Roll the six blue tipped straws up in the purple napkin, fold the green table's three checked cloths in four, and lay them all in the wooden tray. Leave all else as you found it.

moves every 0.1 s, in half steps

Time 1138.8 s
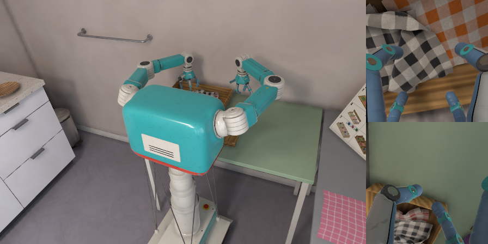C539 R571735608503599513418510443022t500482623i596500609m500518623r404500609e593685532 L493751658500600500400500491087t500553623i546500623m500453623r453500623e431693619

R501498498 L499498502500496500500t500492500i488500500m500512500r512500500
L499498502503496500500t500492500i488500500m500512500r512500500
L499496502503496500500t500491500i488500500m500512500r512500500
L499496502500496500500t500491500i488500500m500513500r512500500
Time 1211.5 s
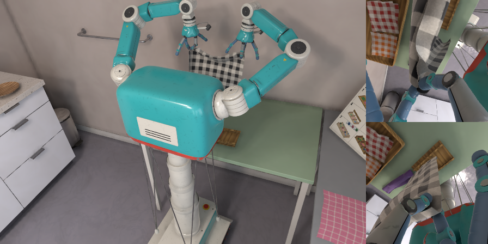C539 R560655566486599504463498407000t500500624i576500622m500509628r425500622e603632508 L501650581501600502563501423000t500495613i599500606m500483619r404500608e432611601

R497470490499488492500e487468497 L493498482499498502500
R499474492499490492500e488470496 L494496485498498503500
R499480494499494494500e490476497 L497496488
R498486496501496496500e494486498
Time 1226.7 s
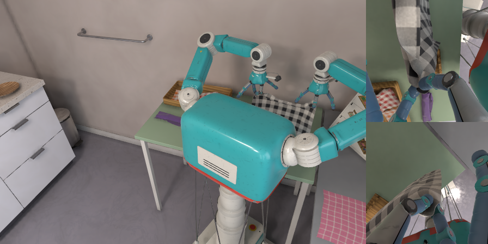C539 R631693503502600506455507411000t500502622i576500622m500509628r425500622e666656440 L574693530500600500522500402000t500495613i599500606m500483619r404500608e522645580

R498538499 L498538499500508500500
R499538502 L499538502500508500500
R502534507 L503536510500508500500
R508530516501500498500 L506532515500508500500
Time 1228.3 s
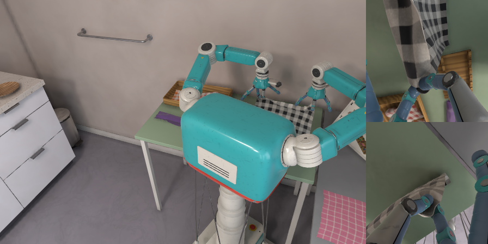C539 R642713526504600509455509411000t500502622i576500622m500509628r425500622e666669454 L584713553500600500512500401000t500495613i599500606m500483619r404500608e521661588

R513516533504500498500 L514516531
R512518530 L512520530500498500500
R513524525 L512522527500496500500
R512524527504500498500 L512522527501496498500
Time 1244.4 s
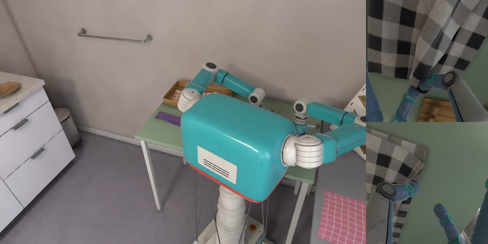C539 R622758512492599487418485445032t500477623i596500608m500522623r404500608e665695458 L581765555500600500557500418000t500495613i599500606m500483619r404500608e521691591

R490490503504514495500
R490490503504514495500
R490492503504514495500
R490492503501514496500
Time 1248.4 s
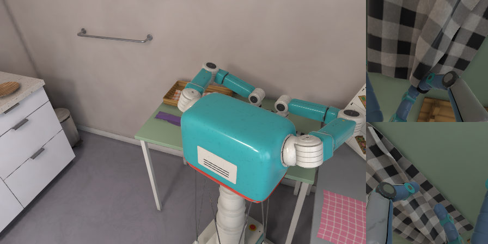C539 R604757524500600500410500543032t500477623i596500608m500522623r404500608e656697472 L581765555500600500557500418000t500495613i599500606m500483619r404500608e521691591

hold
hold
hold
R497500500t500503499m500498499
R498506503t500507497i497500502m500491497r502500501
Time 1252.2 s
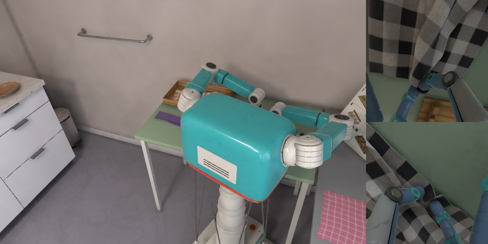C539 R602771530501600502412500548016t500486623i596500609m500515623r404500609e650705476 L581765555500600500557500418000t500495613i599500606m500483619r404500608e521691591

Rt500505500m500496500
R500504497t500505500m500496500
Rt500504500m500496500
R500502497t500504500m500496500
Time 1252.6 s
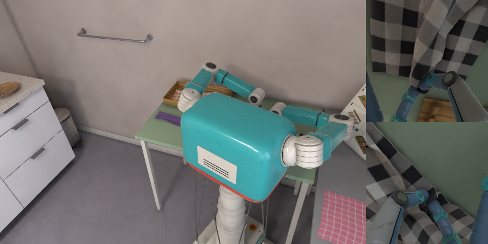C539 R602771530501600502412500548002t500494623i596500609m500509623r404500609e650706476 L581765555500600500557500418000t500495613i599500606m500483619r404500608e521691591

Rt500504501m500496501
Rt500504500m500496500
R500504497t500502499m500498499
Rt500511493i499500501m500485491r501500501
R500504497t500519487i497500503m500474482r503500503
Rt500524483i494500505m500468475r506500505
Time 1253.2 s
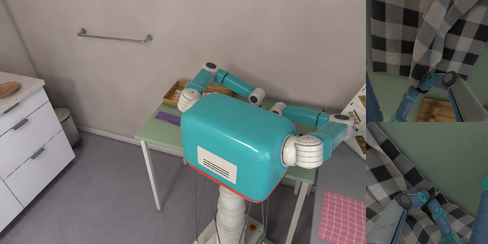C539 R602770530501600502412500548000t500495623i595500610m500508623r405500609e651705476 L581765555500600500557500418000t500495613i599500606m500483619r404500608e521691591

Ri493500505r507500505
Rt500523483i494500504r506500504
Ri494500504r506500504
Ri494500504m500468474r506500504
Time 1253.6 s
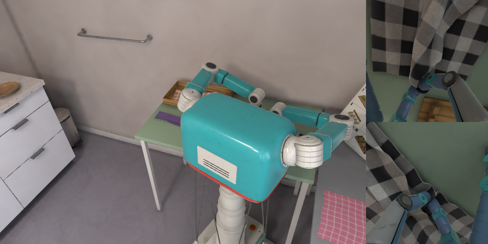C539 R602770530501600502412500548000t500497623i587500616m500508624r413500616e651705476 L581765555500600500557500418000t500495613i599500606m500483619r404500608e521691591

Ri494500503r506500503
Ri494500503r506500503
Ri495500503r506500503
Ri495500503r505500503
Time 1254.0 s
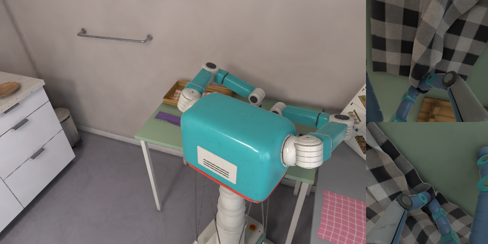C539 R602770530501600502412500548000t500497623i580500619m500509624r420500619e651705476 L581765555500600500557500418000t500495613i599500606m500483619r404500608e521691591

Rr504500502
hold
Ri499500500r502500501
hold
Ri499500500
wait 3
R501502498500502500500 L498498496
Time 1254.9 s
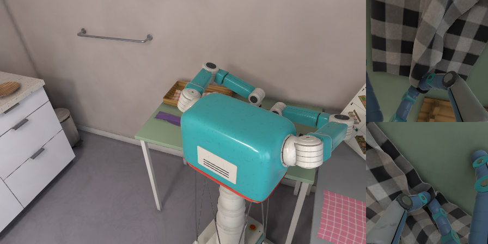C539 R602770530501600502412500548000t500497623i575500622m500508624r425500622e651705476 L581765555500600500557500418000t500495613i599500606m500483619r404500608e521691591

R501502498501504498500 L498500493499498502500
R501500498501504498500 L495502491498498503500
R501498498501504498500 L495502491
R498496499501506498500 L494502488498498503500e503498500
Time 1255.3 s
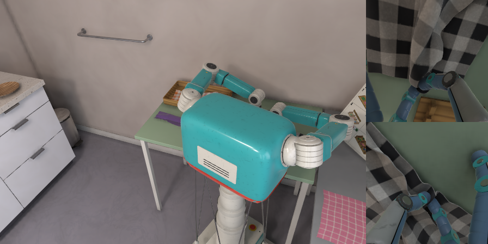C539 R602770530501600503414500550000t500497623i575500622m500509624r425500622e651706476 L580766553499600499558500419000t500495613i599500606m500483619r404500608e522691591

R498494499501508498500 L494502485498498503500e507498498
R498492499503508500500 L492502484498498503500
R500492500504506498500 L491504485498498503500
R498492499503506500500 L491504485495500504500
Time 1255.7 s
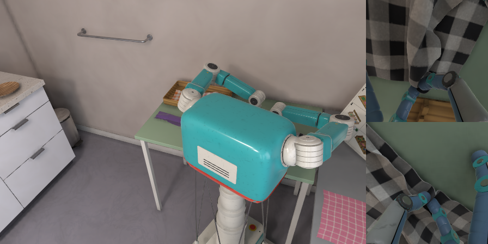C539 R602770530502600504416499555000t500497623i575500622m500508623r425500622e651705476 L579767551496600497559500420000t500495613i599500606m500483619r404500608e523692591

R500492497501508498500 L492504484495500504500
R500492497501508498500 L495504486498498503500
R498492499503506500500 L494502488
R498494499503504500500 L495500491499498502500
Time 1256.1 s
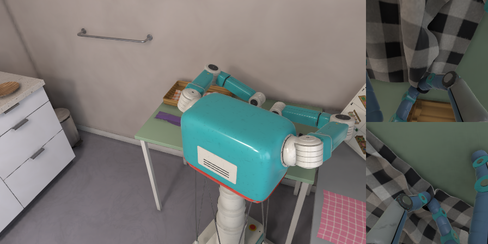C539 R602768529503600505419500559000t500497623i575500622m500508624r425500622e651705476 L577768548494600495560499420000t500495613i599500606m500483619r404500608e524693590

R498496499 L495500494
hold
hold
hold
Lt500511506m500489504
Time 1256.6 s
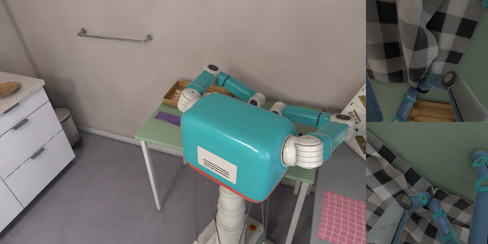C539 R602768529503600506420499560000t500497623i575500622m500508624r425500622e651705476 L576769547493600494561499420000t500495613i599500606m500483619r404500608e524693590

Lt500508502
Lt500508502
Lt500509501m500493501
Lt500509502
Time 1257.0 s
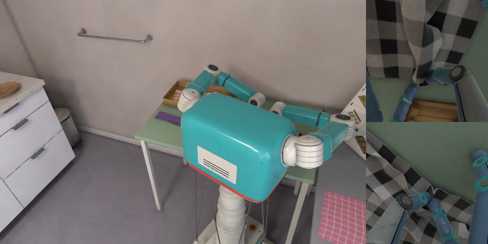C539 R602768529503600506420499560000t500497623i575500622m500508624r425500622e651705476 L576769547493600494561499420020t500505616i599500606m500472623r404500608e524693590

Lt500512504m500498500
Lt500512504
Lt500510504
Lt500507503
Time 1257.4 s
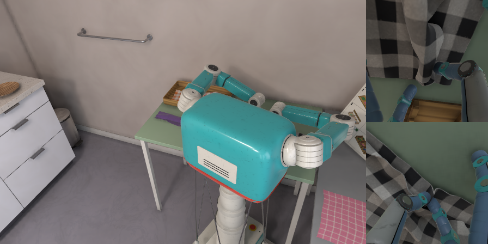C539 R602768529503600506420499560000t500497623i575500622m500508624r425500622e651705476 L576769547493600494561499420037t500521622i599500606m500470623r404500608e524693590

hold
hold
L498494496
L496492492
L493488489
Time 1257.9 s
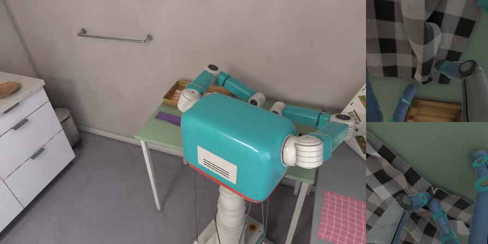C539 R602768529503600506420499560000t500497623i575500622m500508624r425500622e651705476 L576768546494600494561499420039t500523623i599500606m500470623r404500608e524693590

L492484491500502500500
L493480492
L495478496503502500500
L497476500501504498500
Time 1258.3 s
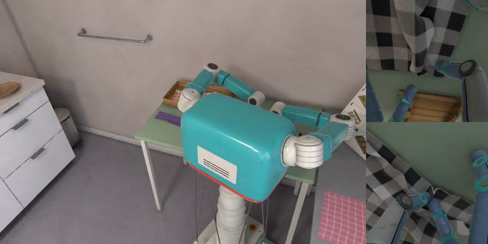C539 R602768529503600506420499560000t500497623i575500622m500508624r425500622e651705476 L575765545494600494560499420039t500523623i599500606m500470623r404500608e523691591

L499474502501504498500
L499476504502502497500
L499478504
L499484502501502498500
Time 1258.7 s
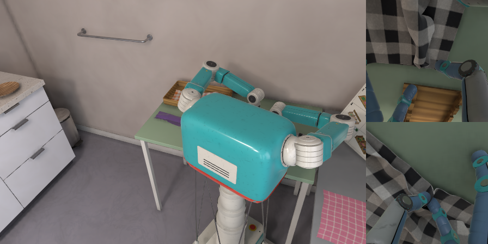C539 R602768529503600506420499560000t500497623i575500622m500508624r425500622e651705476 L575760546495600496558499419039t500523623i599500606m500470623r404500608e522688591

L500488500
L500492500
hold
hold
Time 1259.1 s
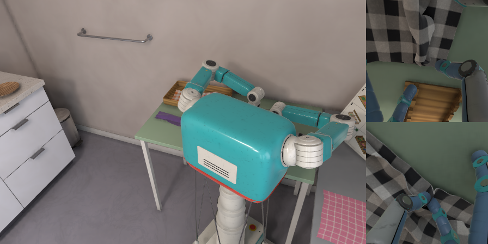C539 R602768529503600506420499560000t500497623i575500622m500508624r425500622e651705476 L575758546496600496557500418039t500523623i599500606m500470623r404500608e522687591

L496496505501504498500
L493494509501508498500
L489492514502512497500
L487488517504516495500
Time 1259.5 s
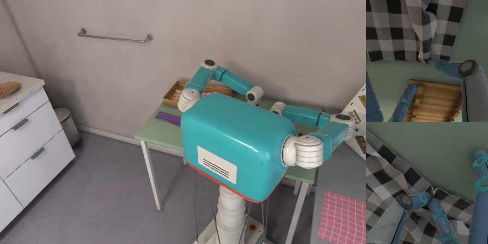C539 R602768529503600506420499560000t500497623i575500622m500508624r425500622e651705476 L574758548496600497554500416039t500523623i599500606m500470623r404500608e520686592

L484488523504520495500
L485486526502520494500
L483486525502520494500
L483488525505522494500
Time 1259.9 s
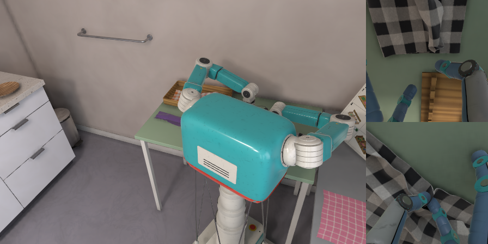C539 R602768529503600506420499560000t500497623i575500622m500508624r425500622e651705476 L571755554501600500539500408039t500523623i599500606m500470623r404500608e513684595

L483488525505522494500e467484507
L483488522504522495500e467480507
L487490517502522497500
L490492513502522497500
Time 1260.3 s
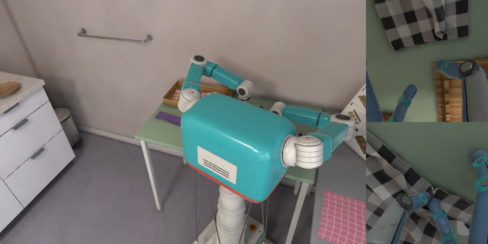C539 R602768529503600506420499560000t500497623i575500622m500508624r425500622e651705476 L568753559505600502523501403039t500523623i599500606m500470623r404500608e506680596

R500496500 L491494511502522497500
L491496508504522498500
L491496508503522500500
L492494507503520500500
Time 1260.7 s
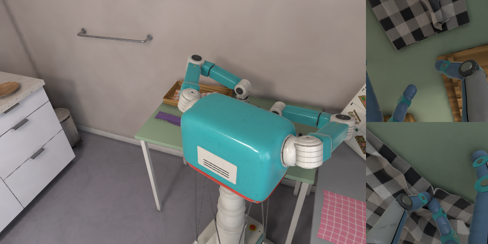C539 R602768530503600506420499560000t500497623i575500622m500508624r425500622e651705476 L566753562507600503506503400039t500523623i599500606m500470623r404500608e503680596

L492494507504520498500
L491494508502522497500
L493494509502522497500
L494496508504522498500
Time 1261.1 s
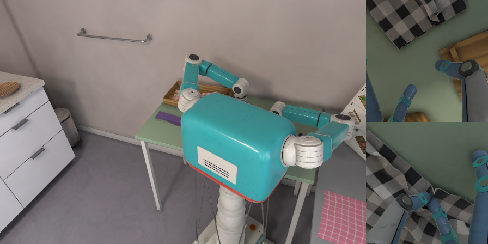C539 R602768530503600506420499560000t500497623i575500622m500508624r425500622e651705476 L565752564509599504490505401039t500523623i599500606m500470623r404500608e499679597

L492496507504522498500
L492494507503522500500
L491494508503522500500
L493494509502522497500
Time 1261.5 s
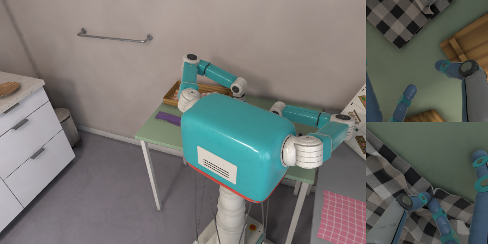C539 R602768530503600506420499560000t500497623i575500622m500508624r425500622e651705476 L563751566511599505473508404039t500523623i599500606m500470623r404500608e497678597

L492496507502520497500
L494494505502518497500
L495496504503514500500
L498496503502510501500
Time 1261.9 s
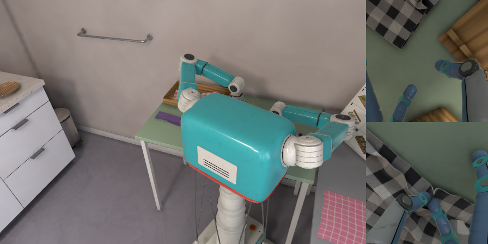C539 R602768530503600506420499560000t500497623i575500622m500508624r425500622e651705476 L562751567513599505461510408039t500523623i599500606m500470623r404500608e493677597

hold
hold
hold
Lt500502501m500498501
Lt500514504i499500501m500487503
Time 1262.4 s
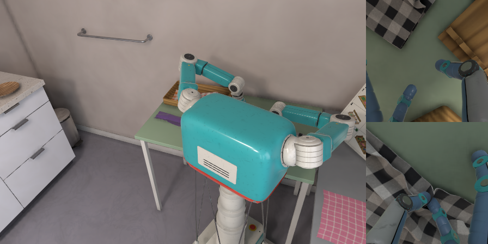C539 R602768530503600506420499560000t500497623i575500622m500508624r425500622e651705476 L562751568513599505458510410042t500525624i599500606m500469624r404500608e493677597

Lt500528504i498500502m500472503
Lt500540500m500464500
Lt500535496m500469497
Li499500501m500482496
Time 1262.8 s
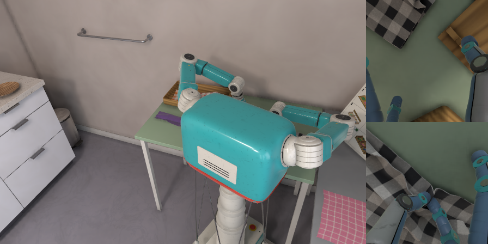C539 R602768530503600506420499560000t500497623i575500622m500508624r425500622e651705476 L562751568513599505458510410122t500568625i597500608m500432625r404500608e493677597

hold
hold
hold
hold
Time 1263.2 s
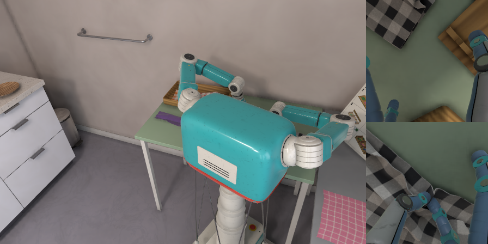C539 R602768530503600506420499560000t500497623i575500622m500508624r425500622e651705476 L562751568513599505458510410126t500572623i596500608m500428623r404500608e493677597

L500498497501506498500t500491500m500508500
L501498496502510497500t500487500m500512500
L504496495504516498500t500488500m500512500e506494499
L506496495506520499500t500492500m500511500
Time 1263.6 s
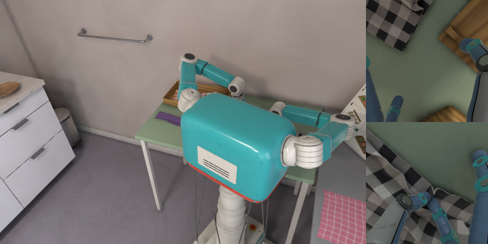C539 R602768530503600506420499560000t500497623i575500622m500508624r425500622e651705476 L563751567514599506450512414106t500559623i596500608m500440623r404500608e494677597

L508498493506524499500t500494500m500511500
L506500492506526499500t500495500m500511500
L508498493507528498500t500495500m500510500
L509496492505528496500t500494500m500504500
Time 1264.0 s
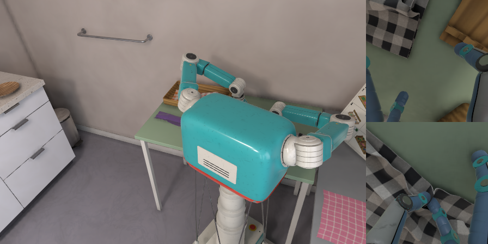C539 R602768530503600506420499560000t500497623i575500622m500508624r425500622e651705476 L565751566517598507434517427086t500552623i596500608m500453623r404500608e496677597

L509496492505528496500t500492500m500504500
L508498493507526498500t500502500m500504500
L508498493507526498500t500496500i498500502m500515498r501500501
L509498492507528498500t500498500i499500500m500501500r499500500
